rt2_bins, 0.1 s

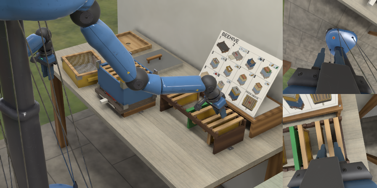R 579 -556 174, 45 -12 -89, -27 -96 -1, 27. L 216 226 237, 0 1 -100, 0 -100 -1, 32. Base. Camera -972 -1356 1381, 65 53 -54, 64 -77 1

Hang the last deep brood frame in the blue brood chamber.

0 128 128 128 128 128 128 182 128 128 128 128 128 128 169 128 128 128
